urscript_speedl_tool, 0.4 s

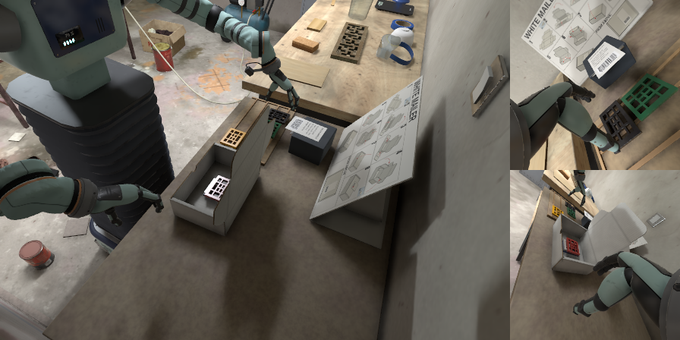R -211 514 324, 13 99 6, 89 -14 44, 66, tips 13 0 104, 17 79 105, 3 79 105. L 123 588 835, 0 100 0, -91 0 42, 81, tips 12 10 103, 18 -88 105, 4 -89 105. Base. Camera 665, 4 75 66, 100 -6 0

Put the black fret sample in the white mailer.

speedl(in_tool([0.000, 0.000, 0.000, 0.00, 0.00, 0.00]), a=5) # right
rq_move(45) # right
set_thumb([0.000, 0.000, 0.000]) # right
set_index([0.000, 0.000, 0.000]) # right
set_middle([0.000, 0.000, 0.000]) # right
speedl(in_tool([0.000, 0.003, 0.040, 0.00, 0.00, 0.01]), a=5) # left
rq_move(0) # left
set_thumb([0.000, 0.000, 0.000]) # left
set_index([0.000, 0.000, 0.000]) # left
set_middle([0.000, 0.000, 0.000]) # left
set_base([0.000, 0.000, 0.000])
